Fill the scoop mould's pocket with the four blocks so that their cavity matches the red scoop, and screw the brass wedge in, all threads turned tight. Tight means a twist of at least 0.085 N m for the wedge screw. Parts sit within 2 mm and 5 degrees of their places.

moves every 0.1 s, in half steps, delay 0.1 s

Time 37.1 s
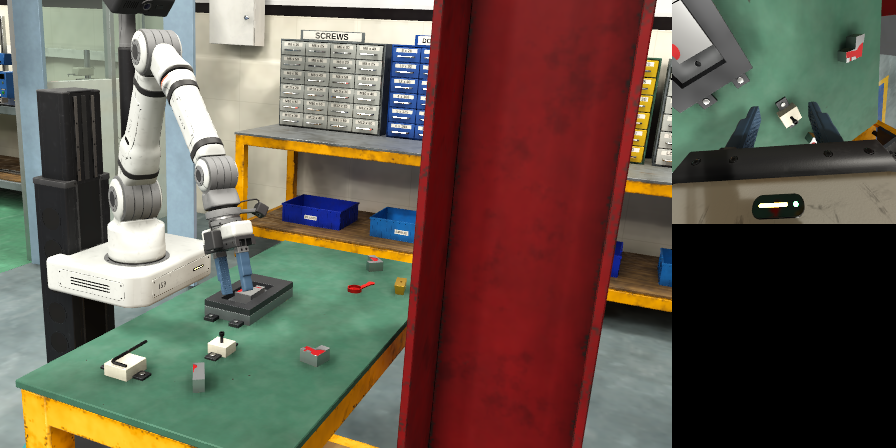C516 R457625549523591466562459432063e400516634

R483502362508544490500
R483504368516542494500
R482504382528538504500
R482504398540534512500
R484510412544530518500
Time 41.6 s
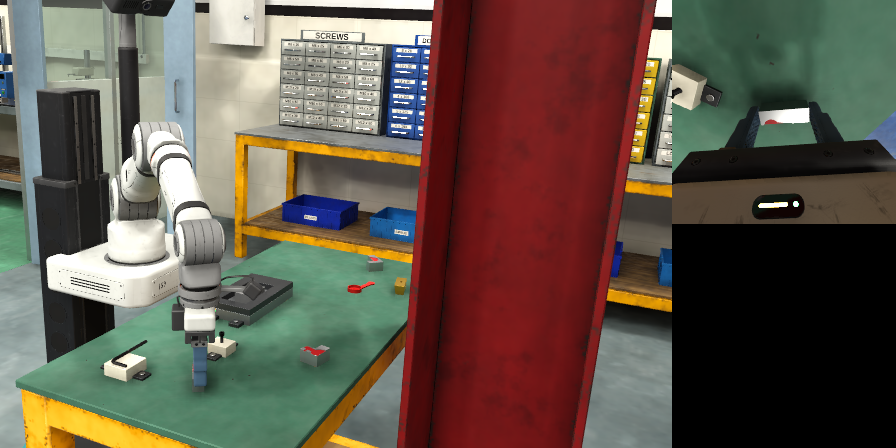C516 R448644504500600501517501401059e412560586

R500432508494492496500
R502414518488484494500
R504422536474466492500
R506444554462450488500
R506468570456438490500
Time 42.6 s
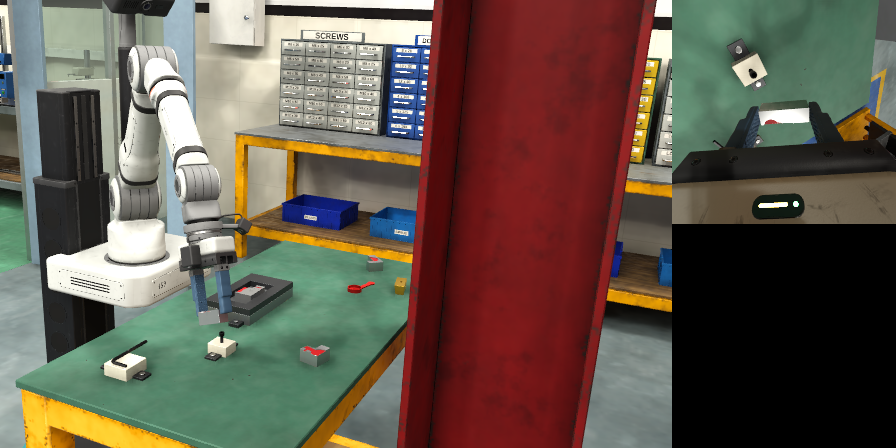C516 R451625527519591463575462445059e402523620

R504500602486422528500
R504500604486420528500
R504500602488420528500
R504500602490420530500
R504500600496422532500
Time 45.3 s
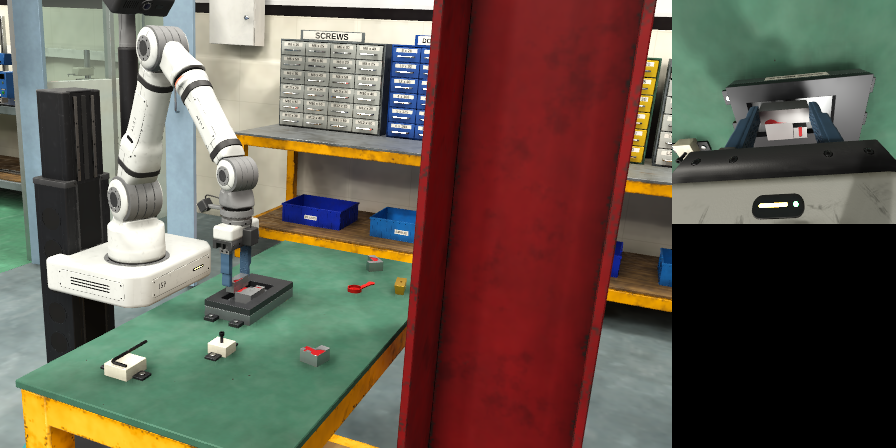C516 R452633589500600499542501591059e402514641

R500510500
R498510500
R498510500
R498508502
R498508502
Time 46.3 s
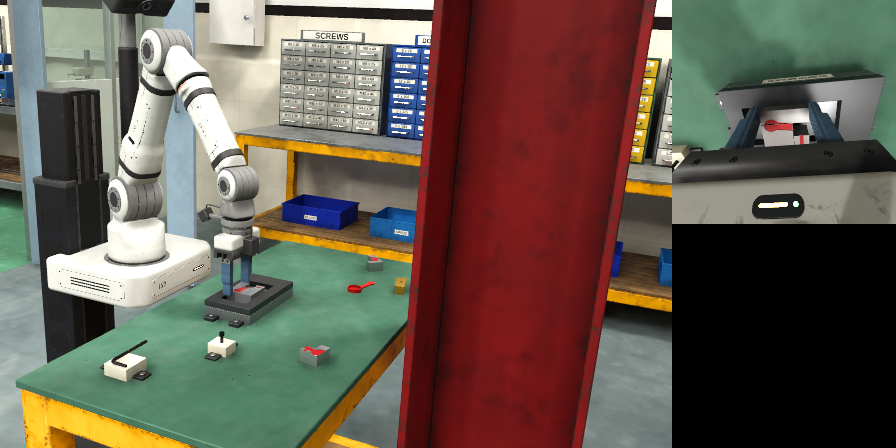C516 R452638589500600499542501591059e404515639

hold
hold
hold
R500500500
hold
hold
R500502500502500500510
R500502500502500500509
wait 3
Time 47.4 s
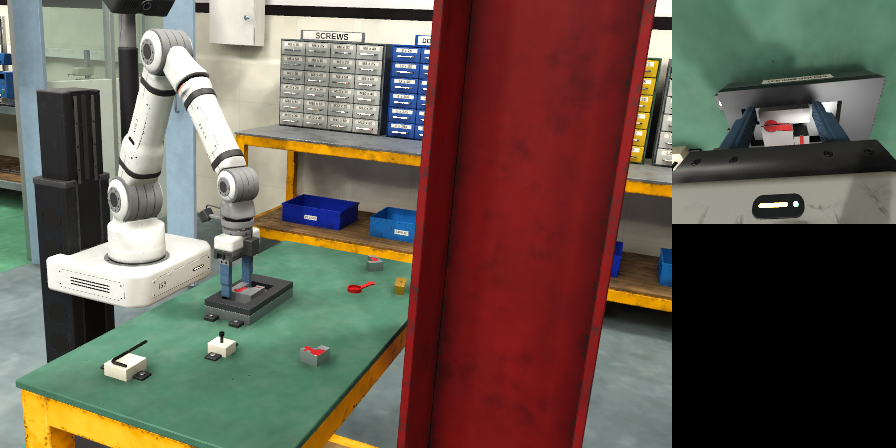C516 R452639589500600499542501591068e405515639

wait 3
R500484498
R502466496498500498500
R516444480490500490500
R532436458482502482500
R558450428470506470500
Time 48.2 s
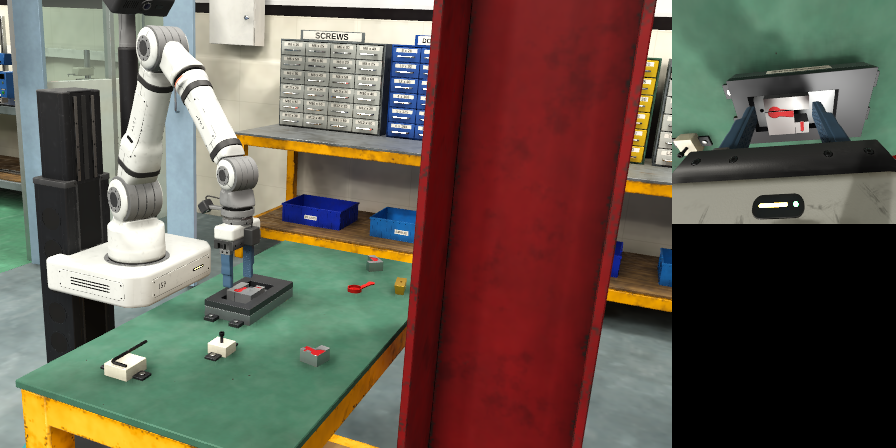C516 R454631587504600495542503591068e402514641

R576474404464508462494
R586490392466508464500
R586496390474506474500
R584498390484506482500
R584498392492506490500
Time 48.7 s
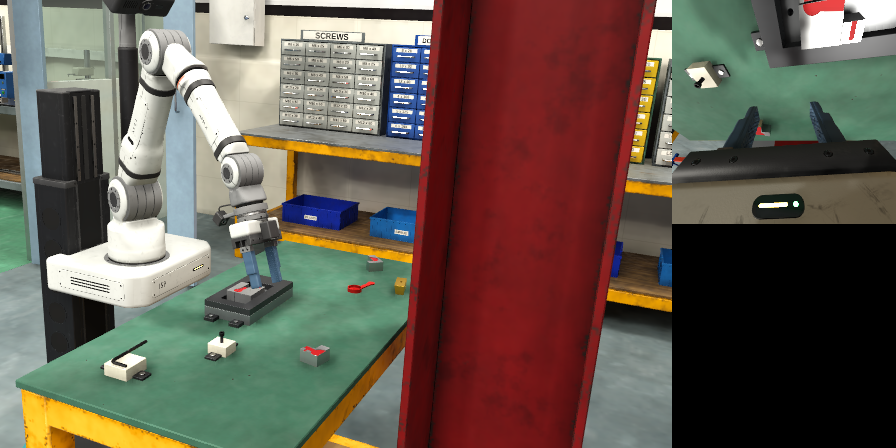C516 R473625563527591470550513586062e404516638

R580500394502506500500
R578502402512506508500
R566506416520506516500
R552506432526504522500
R542504444530504526500
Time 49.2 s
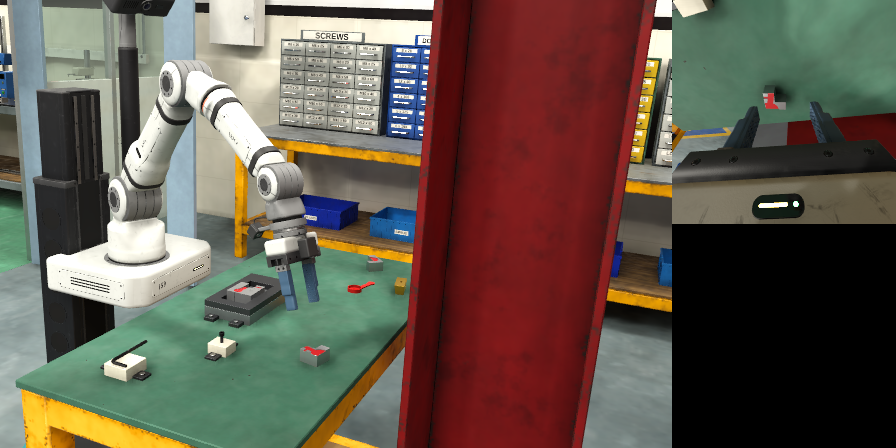C516 R491626539521595477554509584062e420531619

R536512452528504526500
R530524460526502522500
R522534470522502518500
R512538482514502512500
R506536492
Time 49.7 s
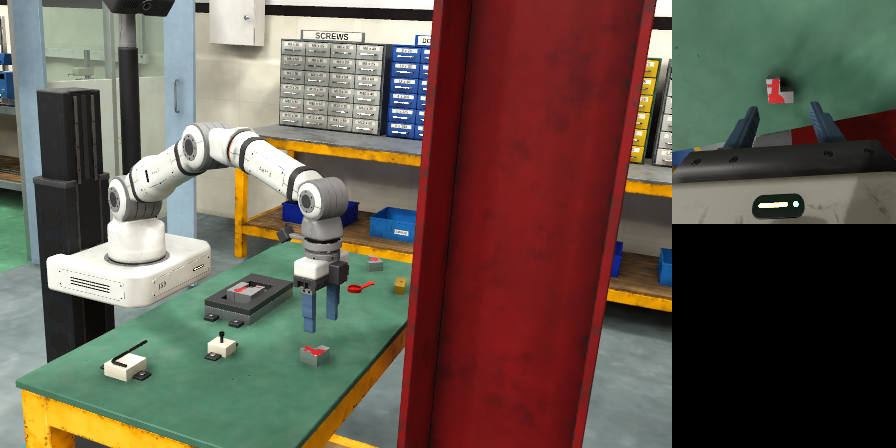C516 R498632529501600499555500584062e435561601

R502520498500500502500
hold
hold
hold
R500500500500500500496
R498510498500504500500
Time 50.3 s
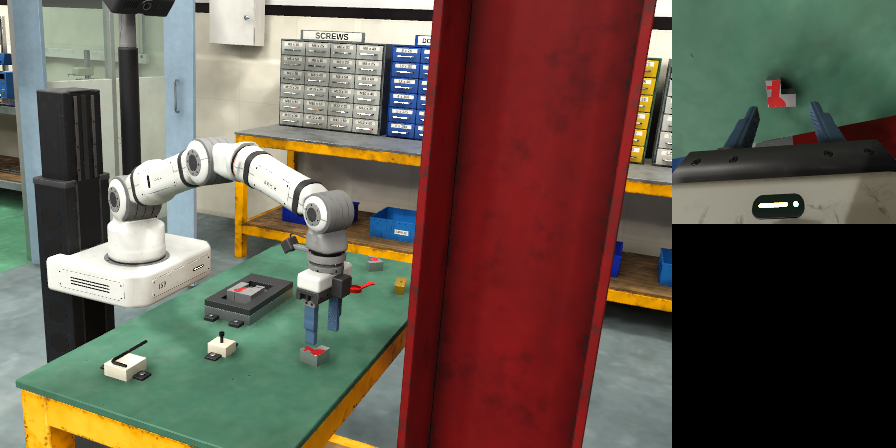C516 R499635528499600500555500583062e438569598

R496522498500506500491
R496530498500506500500
R498530498500504500497
R498526498
R498520498500502498500
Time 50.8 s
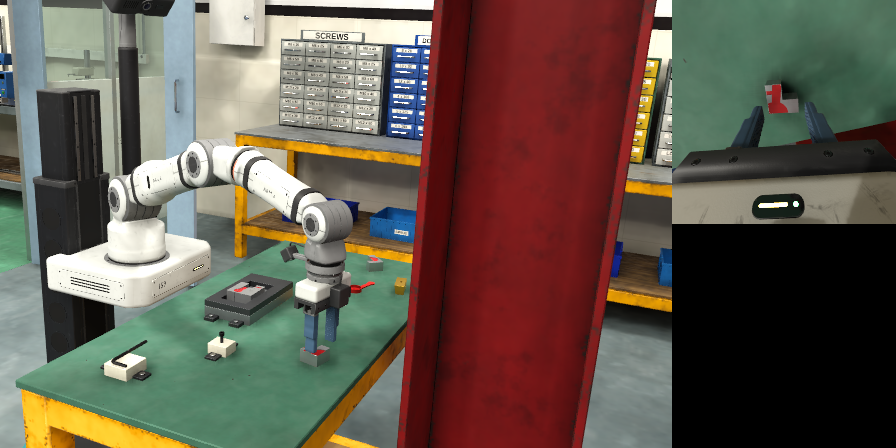C516 R498641528499600500558500581050e438570598

R500512500
R500506500
hold
R500500500
R500498500500500500460
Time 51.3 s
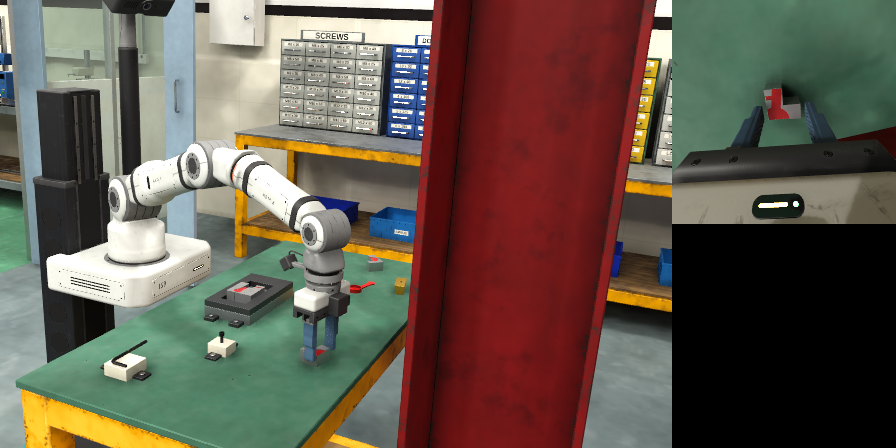C516 R498644528500600500559500581050e438570598

R500500500500500500460
R500500500500500500460
R500500500500500500460
R500498500500500500461
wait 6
R500496502
hold
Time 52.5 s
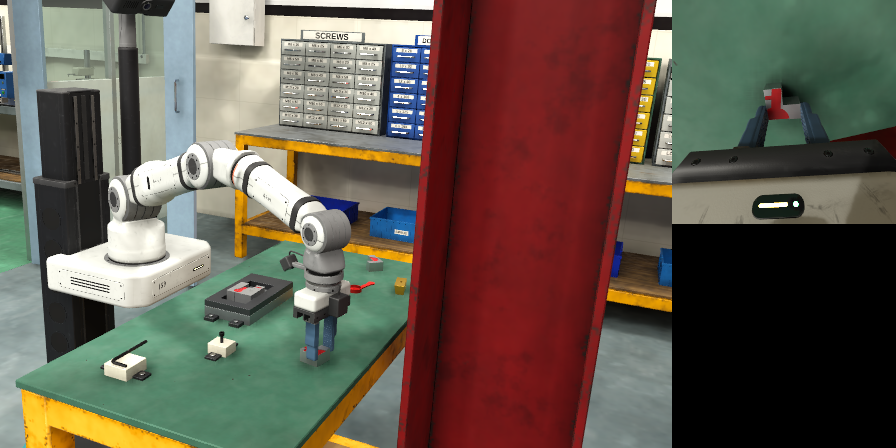C516 R498644528500600500559500581039e438570598

hold
R498498500
hold
R498488500
R500474500
R498448504496496498500
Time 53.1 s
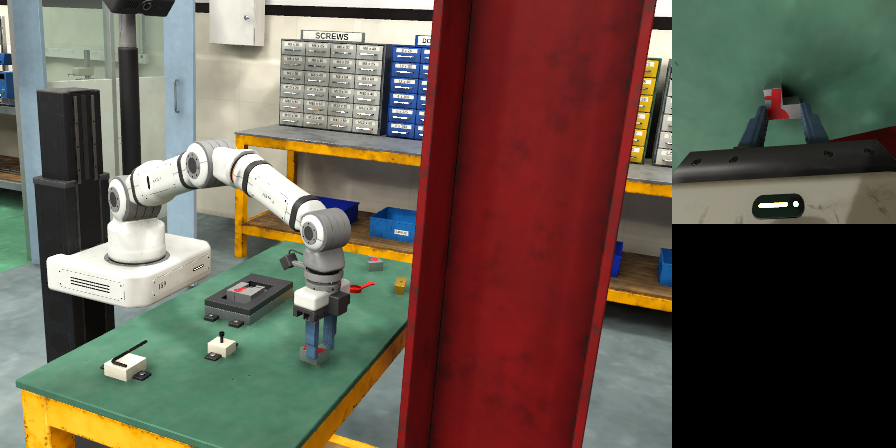C516 R498643528500600500559500581039e438570598

R494420512492492494500
R488414522486482488500
R482438534478474484500
R478466542472468480500
R474478554466460480500
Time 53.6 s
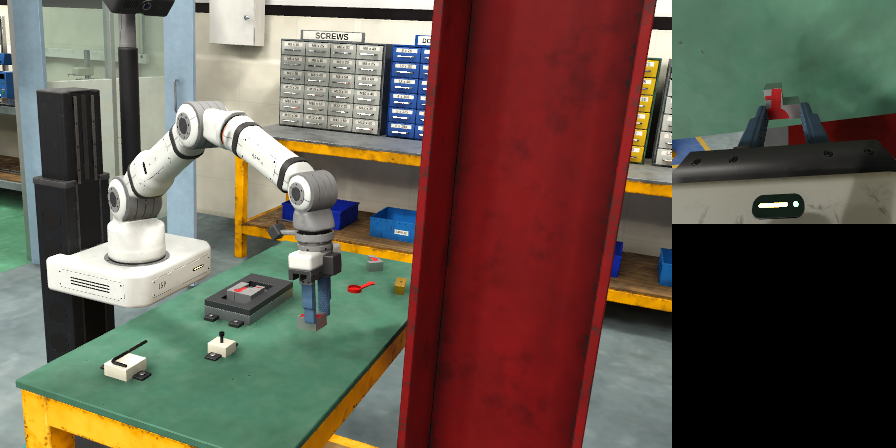C516 R496628532510599489547505588039e432551606

R466484568462450482500
R456492586460440488500
R446496602464432500500
R440498610470426512500
R438502614476424522500
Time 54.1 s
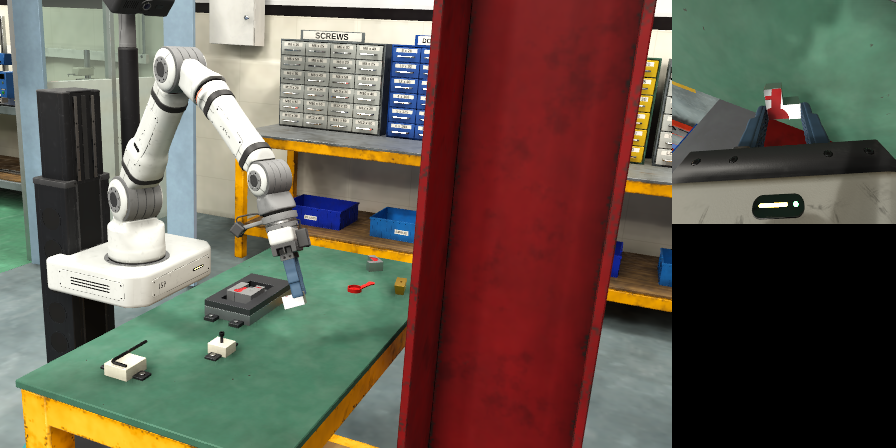C516 R486624552530590469502532595039e415524627

R438502616484424530500
R436502616494424538500
R436502610506428544500
R440502602518432550500
R444504594526438554500
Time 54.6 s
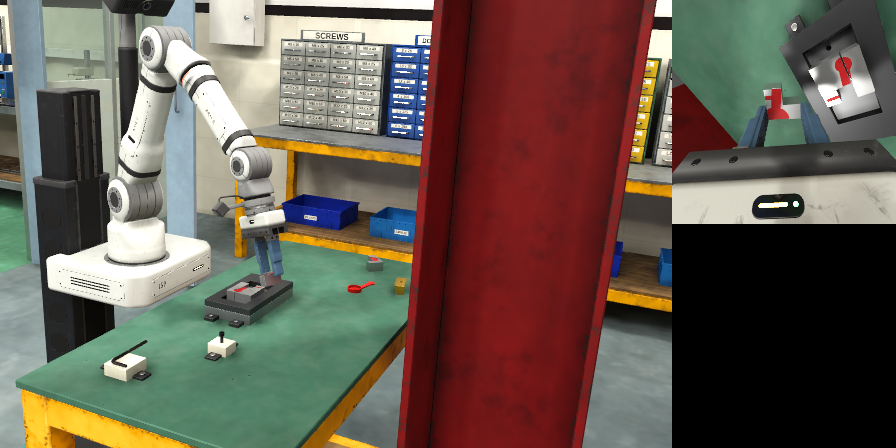C516 R470625581520596480437528572039e403514643

R448508584532444552500
R456514568532454544500
R472520544524470530500
R486520522514484516500
R494514508
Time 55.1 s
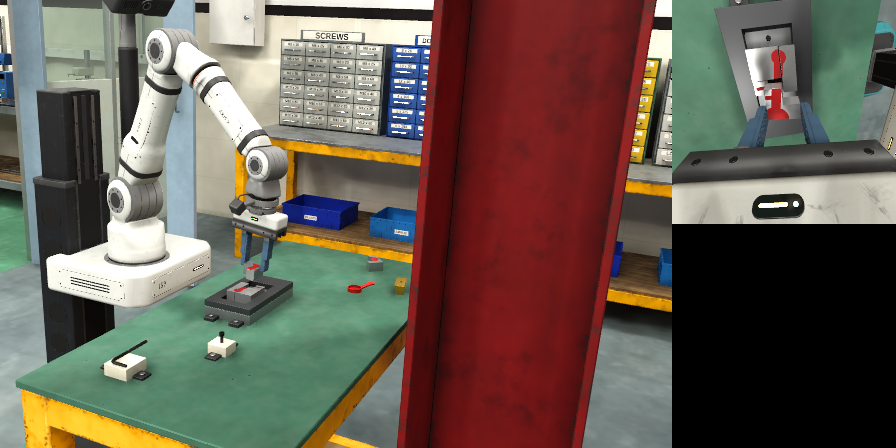C516 R460628598488599504410488543039e407515643

hold
hold
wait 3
R500500500
hold
hold
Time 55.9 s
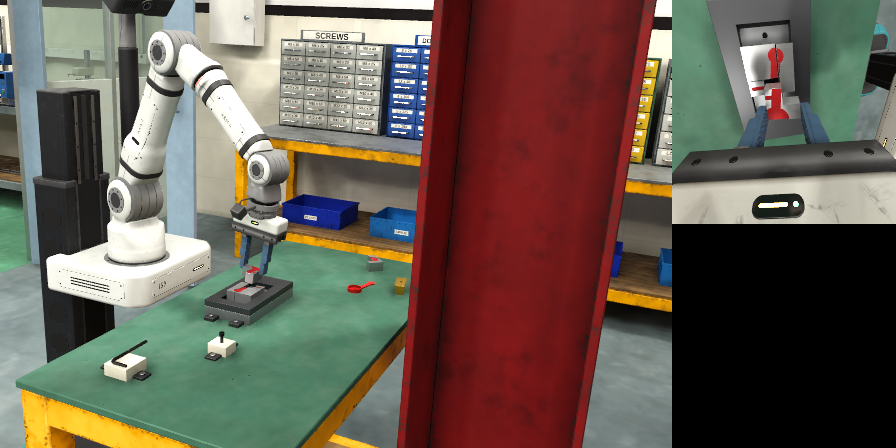C516 R460630598487599506410486541039e409516642

hold
R500500500
R500502500500500502500
R500506500
R502508500
R502506498
R502504498
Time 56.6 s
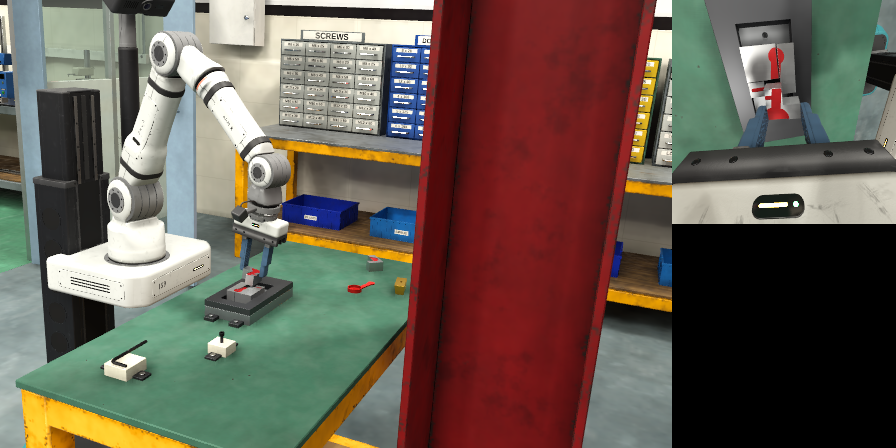C516 R460631598486599506410485541039e410516641

R502502498500500498500
R500506500498500492500
R500508500494500486500
R498508500492500484500
R500508500494500486500
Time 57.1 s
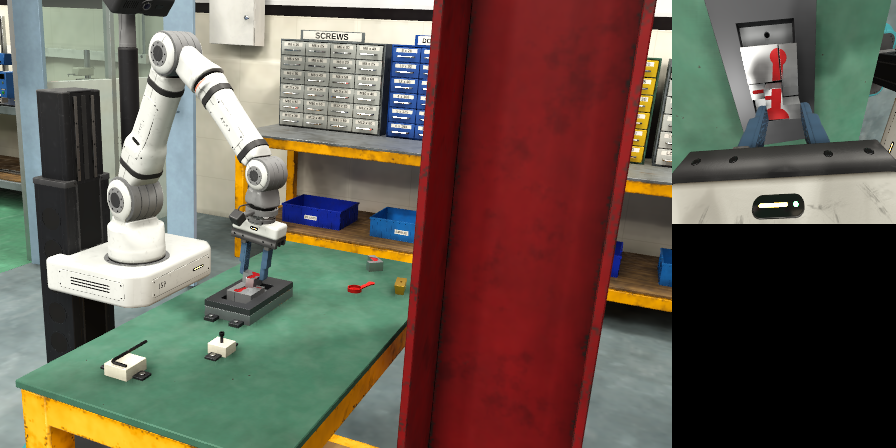C516 R460633598491599504410490542039e409516642

R498510498494500488500
R498510498
R498510498
R498510500
R498510500
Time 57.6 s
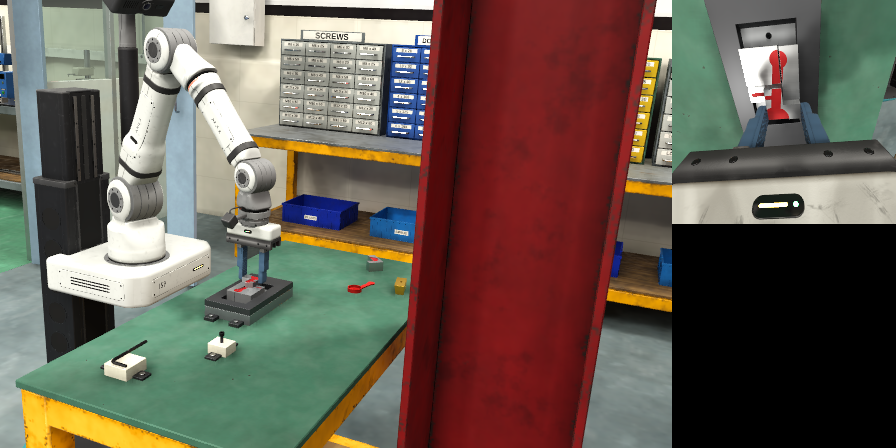C516 R460636598499600500409499542039e406515643

R498508500
R500508500
R500504500
hold
hold
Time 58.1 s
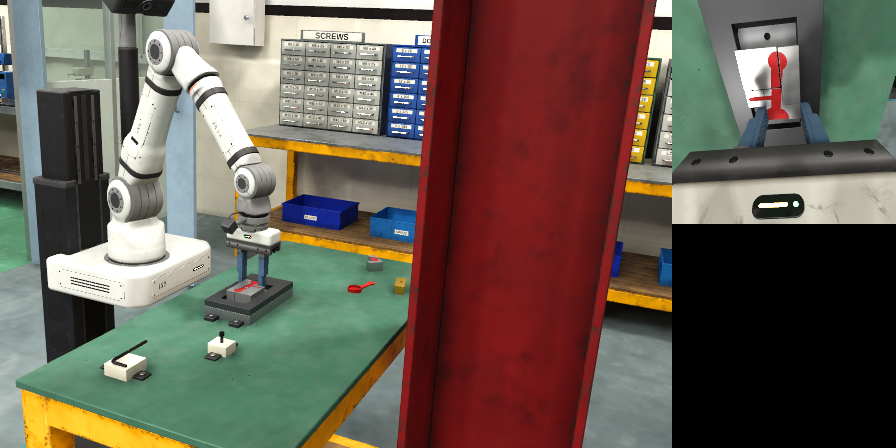C516 R459638598499600500409499542039e407515642

R500500500500500500510
R500500500500500500509
hold
hold
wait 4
R500484500
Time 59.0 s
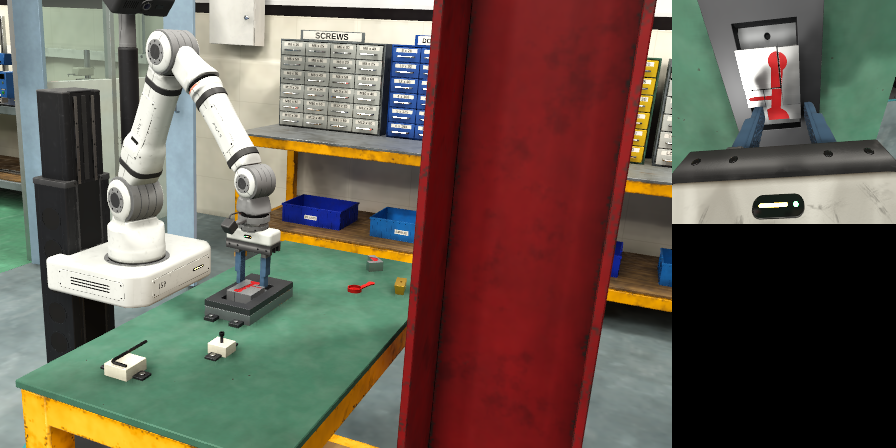C516 R459638598499600500409499542048e408515642

R504468504500500498500
R518446514496502490500
R536438528490508480500
R564450548482514464500
R586472566480518454534
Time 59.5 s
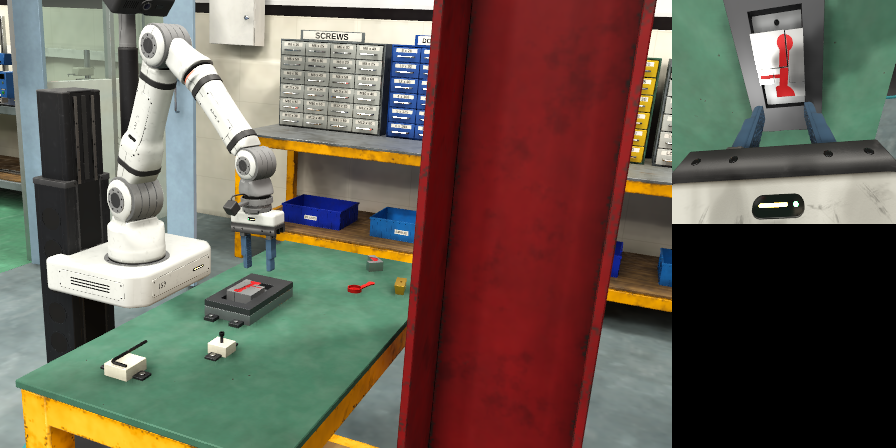C516 R464628601508600495411509545048e402512648

R598490578486522456500
R600496584496524466500
R598500586506524476500
R596500590514524484500
R596500590518524488500
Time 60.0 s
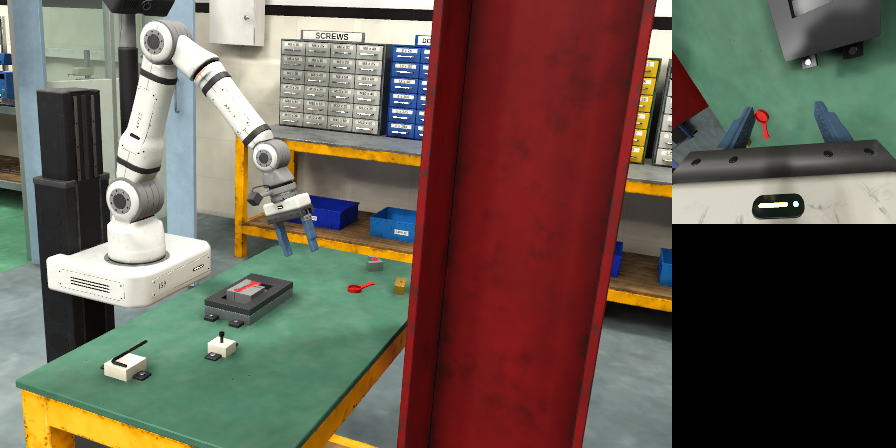C516 R488625621535593485428537559078e400510657

R596500590520524490500
R596502590522524490500
R596502592522524492500
R594502592520526502500
R590502592520526514500
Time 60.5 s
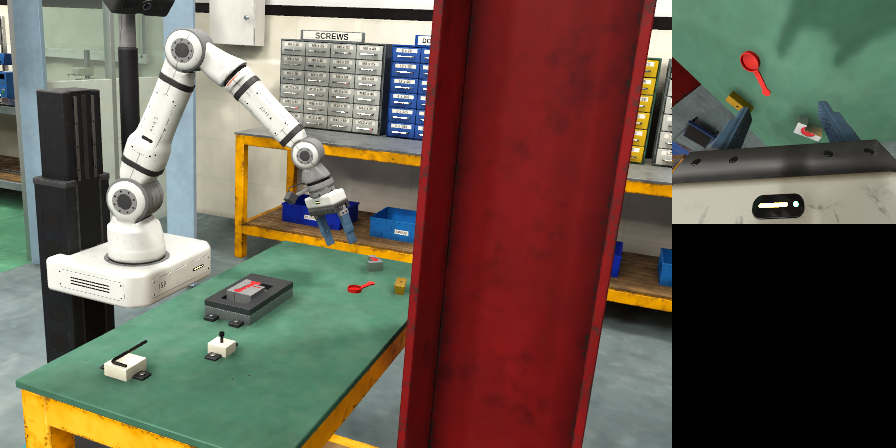C516 R512625643539592492446530578082e414514661

R584504588518528534500
R574508582516530548500
R560524568512526548500
R542538550508520540500
R520542528504512524500
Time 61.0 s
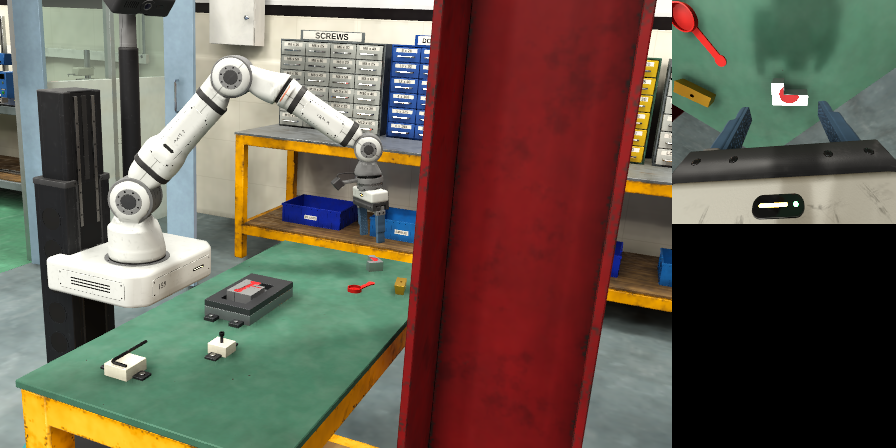C516 R531629663507600499461504592082e438528666

R508538514
R500522504
R500508500
hold
hold
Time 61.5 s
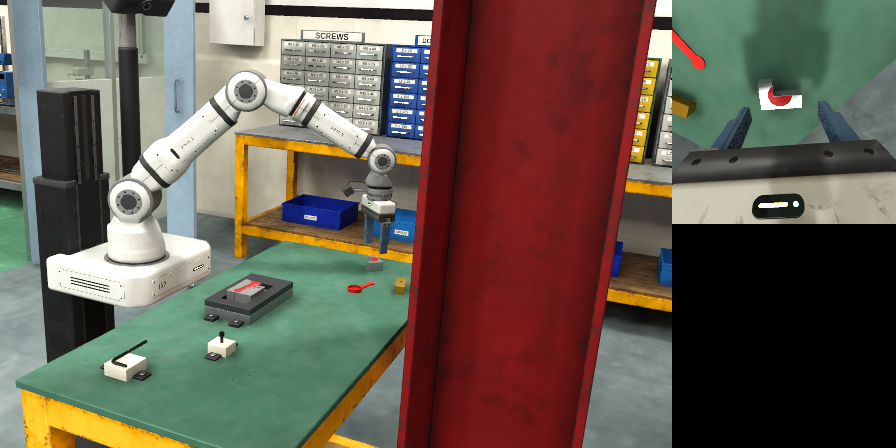C516 R532635666500600499465501594082e447536667

hold
R502510498500502502496
R504522496500504502491
R506532494
R504532496500502500497
R500526498
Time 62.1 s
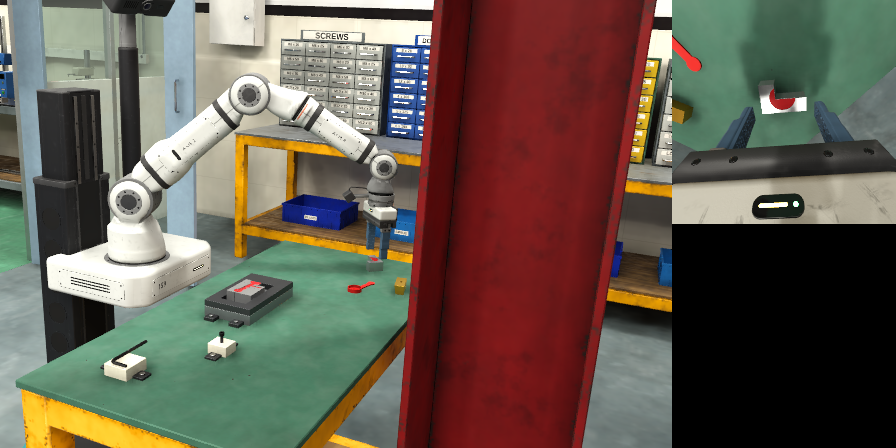C516 R533640665499600499466500594070e449539667

R500520500
R500514500
hold
hold
R500500500
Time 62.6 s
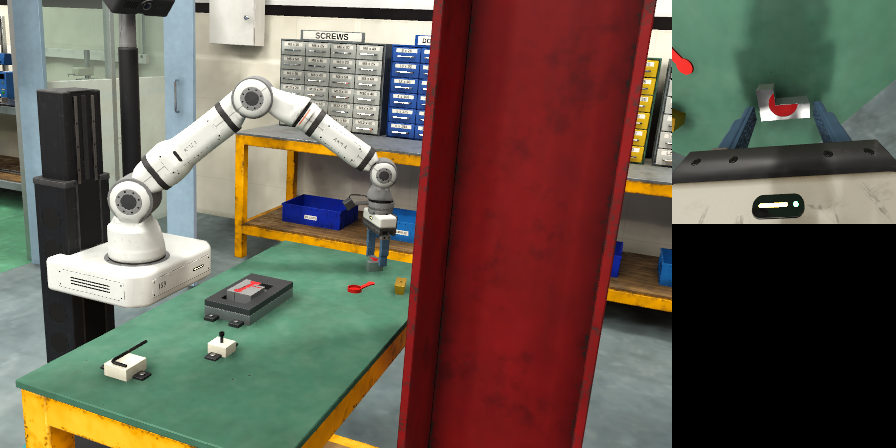C516 R533644665499600499467500594070e451540667

R500500500500500500460
R500500500500500500460
R500498502500500500460
R500498502500500498460
R500500500500500498490
R498500500500500500490
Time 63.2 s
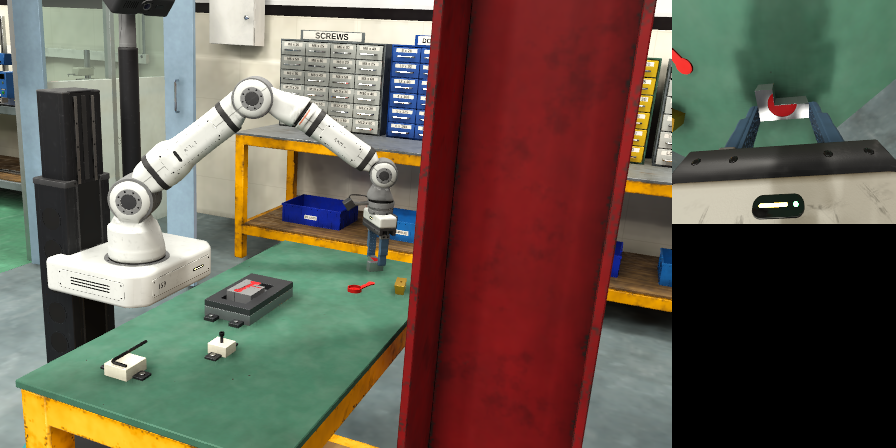C516 R533644665499600499467500594059e451540667

R498500500500500500490
hold
hold
R500500500
hold
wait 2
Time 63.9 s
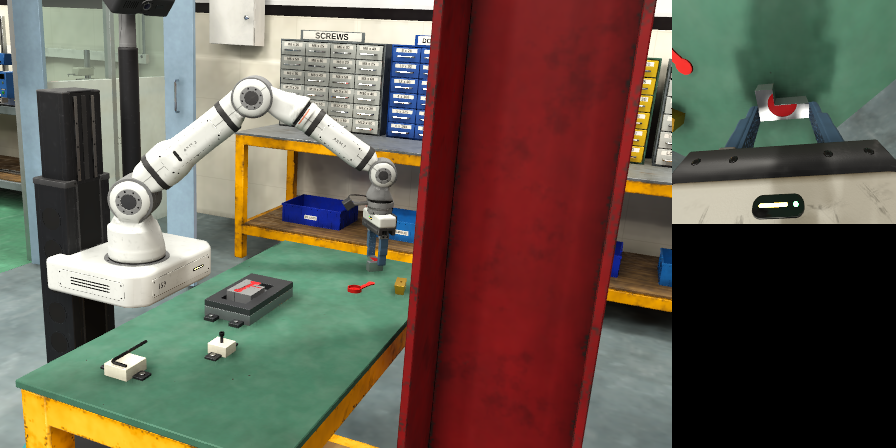C516 R533644665500600499467500594059e451540667

R500482500
R498462498
R492428490500498492500
R482410480498492484500
R464420458494482464500
R444448436490474450500
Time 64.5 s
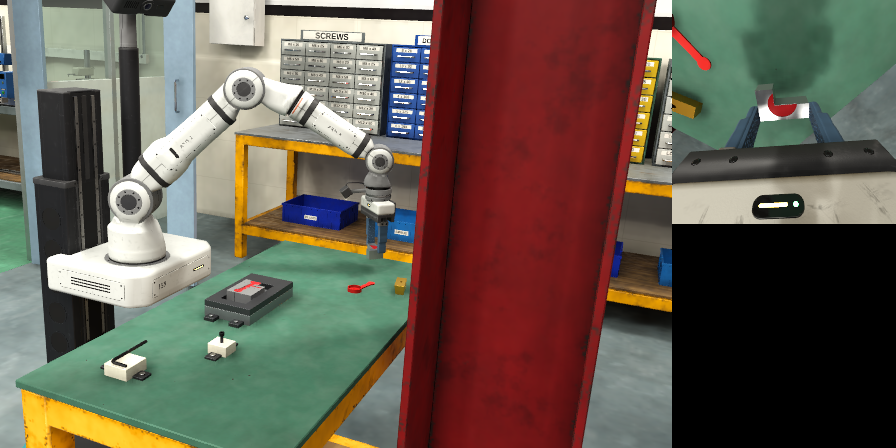C516 R532632663505600499465502594059e444533666

R424474418484468450500
R414486410480466462500
R406496408478468480500
R402498406478470496500
R400498408478472506500
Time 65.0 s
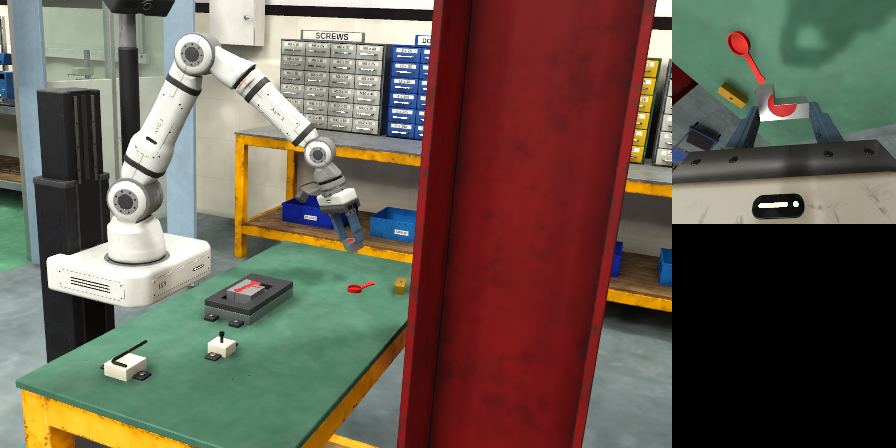C516 R514625644539592493446529579059e416515661

R402500408478472510500
R400500408480472512500
R398498408482472516500
R396498410490472524500
R396500412498474534500
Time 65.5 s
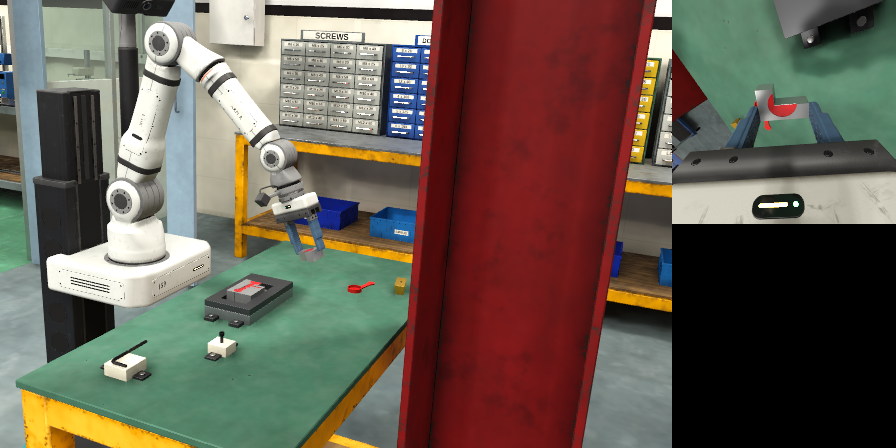C516 R489625621535593486427536558059e402511657

R402506418508476542500
R412510430512478544500
R438518452512486534500
R466522472506492520500
R488518490
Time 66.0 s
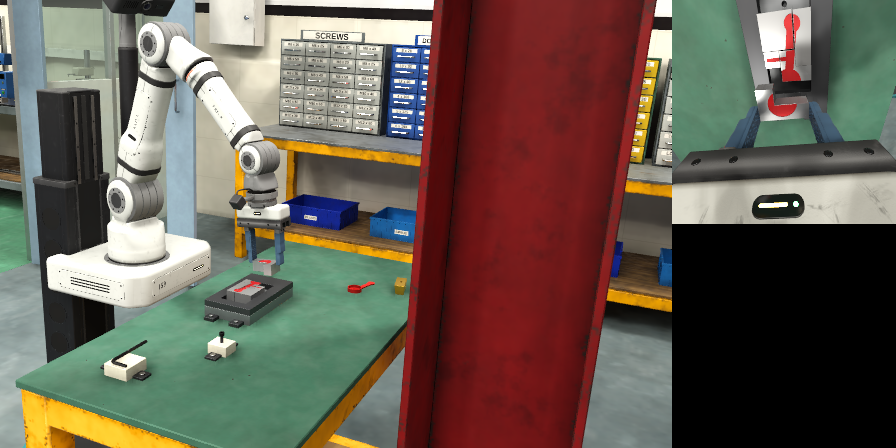C516 R466627603507600496410508542059e401512649

hold
R500498500
hold
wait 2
R500498500
R500502500
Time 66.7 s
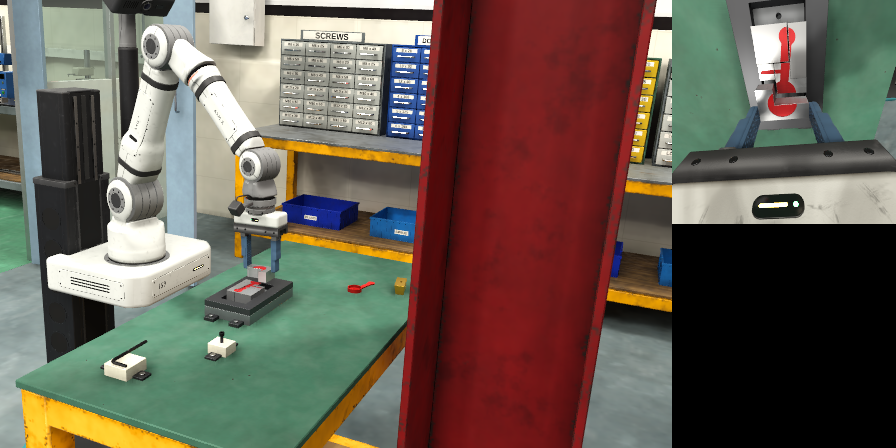C516 R464630601504600497409505541059e403513647

R500506500
R500508502
R500508500
R500508498
R498510494
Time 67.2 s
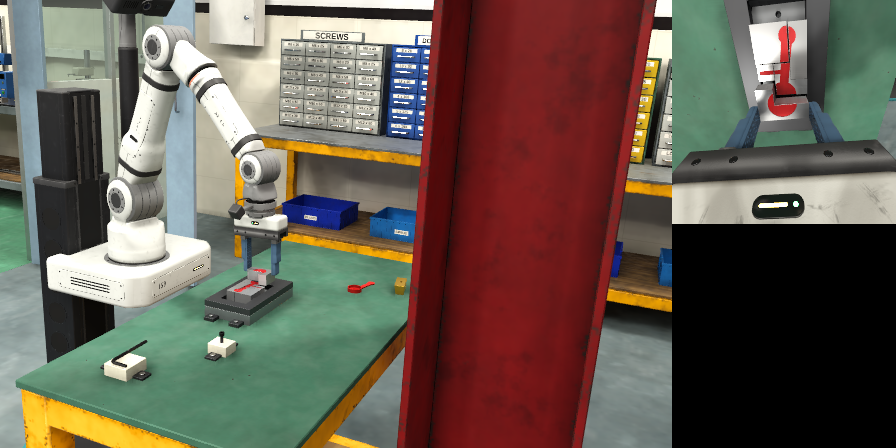C516 R464632601504600497409505541059e404513647

R498508496
R498508498500502500500
R498504500
R496502502
R496502502502500502500
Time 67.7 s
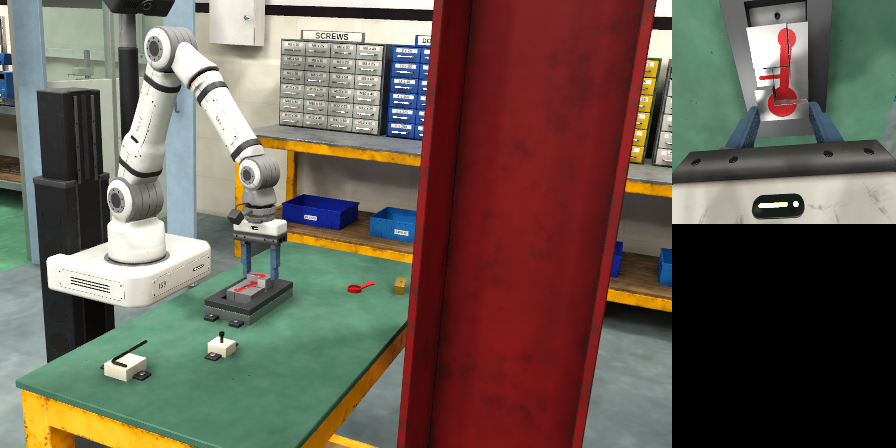C516 R464634601504600497409504542059e406514645

R498506500502500504500
R500510500504500506500
R502510500502500506500
R502510500502500504500
R502508500500500502500
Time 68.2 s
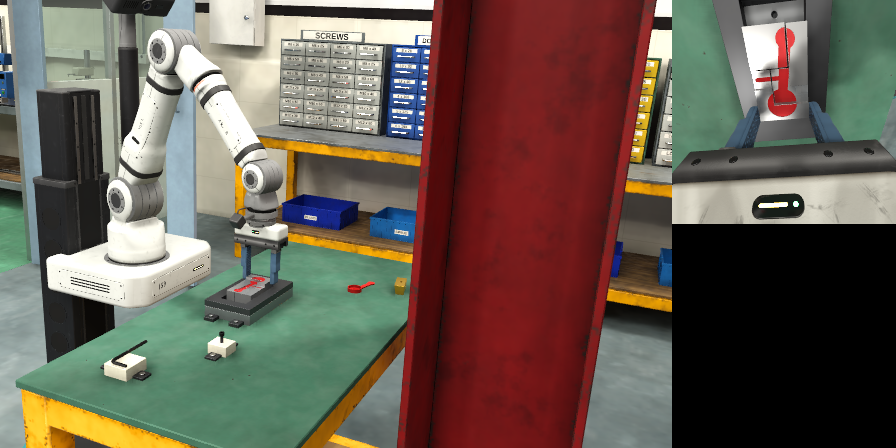C516 R464637601500600499409500542059e408515644

R500506500
hold
hold
R500500500500500500510
R500500500500500500509
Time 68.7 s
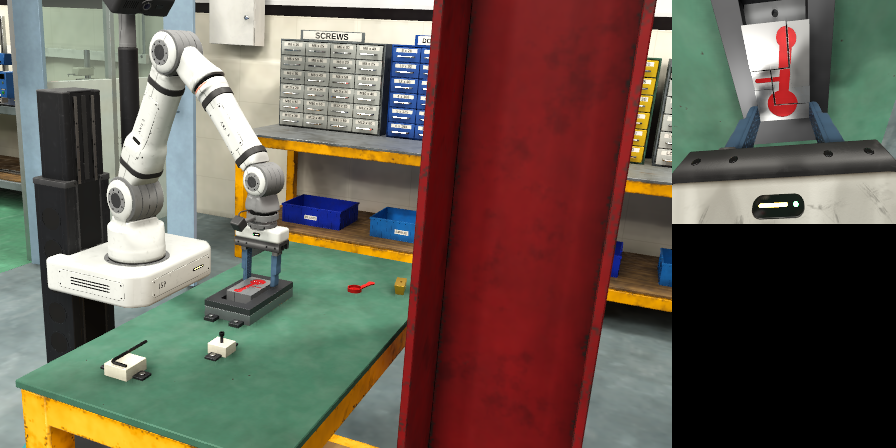C516 R464638601499600499409500542059e409516643

hold
hold
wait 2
R500486500
R504468500500502498500
R522446504496508490500
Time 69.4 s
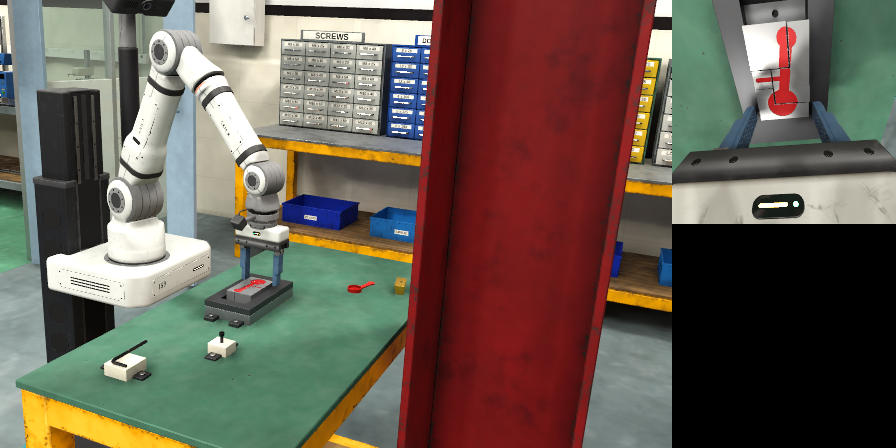C516 R464636601499600499409500542068e409515643

R546440510490516478500
R582452518486530462500
R608474524484540452514
R624490529492548452500
R628496533502550458500
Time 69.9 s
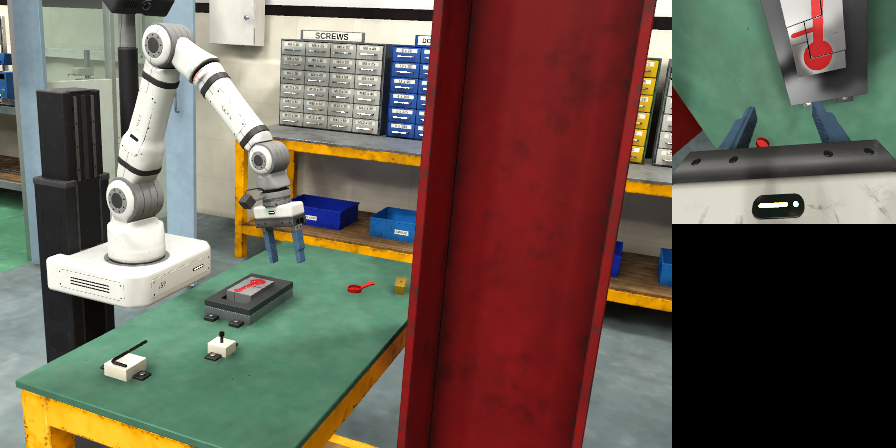C516 R482626605524596486425527560069e403512651

R628498535512552468500
R626498537520552476500
R626500539526550482500
R624500539528550486500
R620502540530552498500
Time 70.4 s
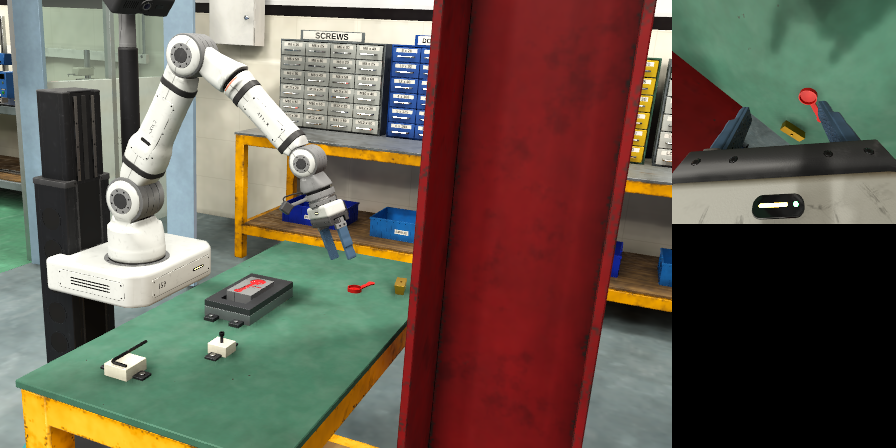C516 R513625613539591485465530589082e417517651

R614502540530554510500
R602504536530552528500
R590506532528548540500
R572518528522540542500
R558534524516534538500
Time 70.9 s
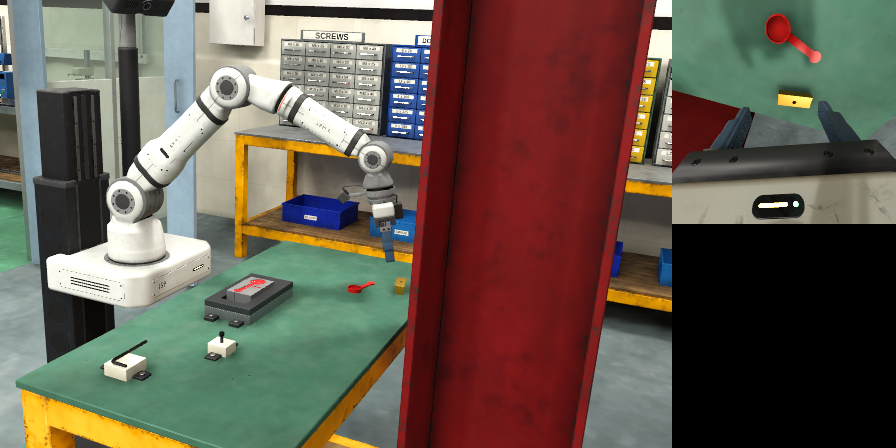C516 R539626622515599494506505600082e442534650

R536542516510522526500
R518540506506510512500
R502524502
R498510500
R500504500500500500500
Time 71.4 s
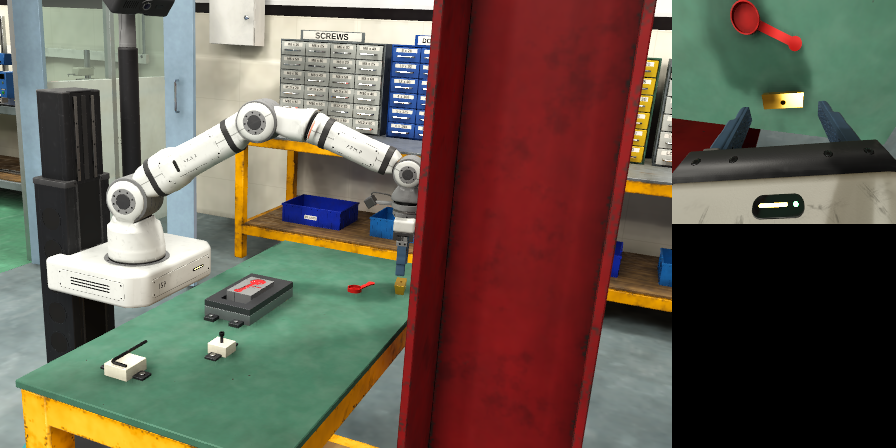C516 R545635625500600500518500598082e458552648

hold
R500498500
hold
hold
R500510498500502500496
R498524498500504498491
